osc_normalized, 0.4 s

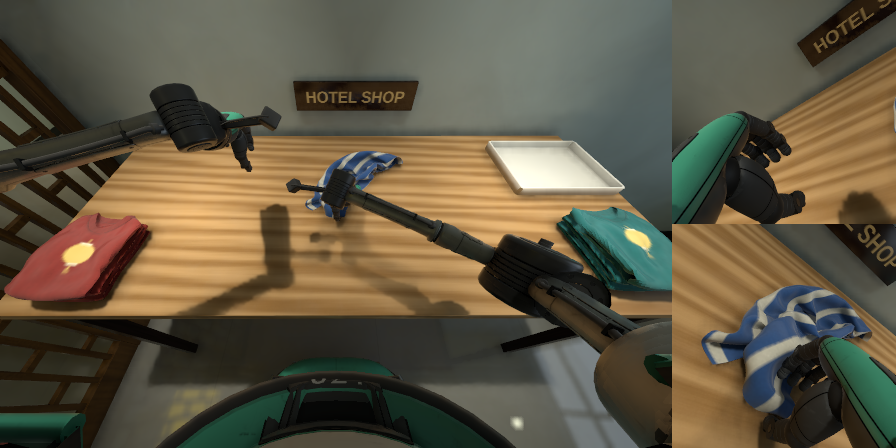R 548 -8 822, 3 0 -100, 99 -17 3, 43, tips 15 18 124, 21 76 125, 4 76 126, -13 76 122, -28 79 109. L 541 200 1015, 24 3 -97, -96 -16 -25, 42, tips 15 -18 125, 21 -75 125, 4 -76 126, -12 -76 122, -28 -78 109. Base. Head 0 48. Camera 115 0 1327, 60 0 -80, 0 -100 0

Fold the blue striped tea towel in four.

[0.003, -0.003, -0.027, 0.000, 0.000, 0.000, 0.10, 0.000, 0.000, 0.000, 0.000, 0.000, 0.000, 0.000, 0.000, 0.000, 0.000, 0.000, 0.000, 0.000, 0.000, 0.000, 0.000, 0.000, 0.000, 0.000, 0.000, 0.000, 0.13, 0.000, 0.000, 0.000, 0.000, 0.000, 0.000, 0.000, 0.000, 0.000, 0.000, 0.000, 0.000, 0.000, 0.000, 0.000, 0.000, 0.000, 0.000, 0.000, 0.000]
